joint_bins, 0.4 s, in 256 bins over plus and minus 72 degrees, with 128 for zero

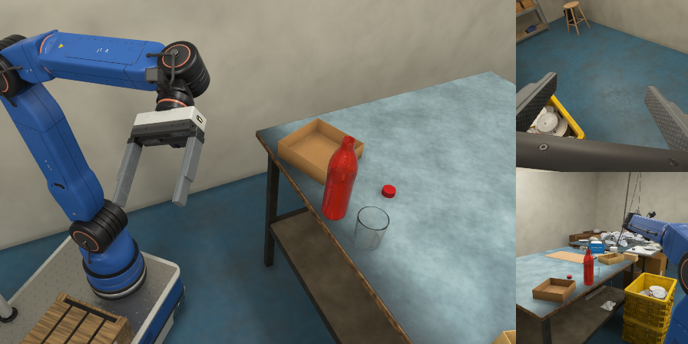R joints 90 -12 98 -66 81 -78, 27 -527 366, -90 -19 -39, -6 94 -33, 118. Camera -344 -860 856, 69 25 -68, 36 -93 1

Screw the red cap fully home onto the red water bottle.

111 142 112 132 145 109 205
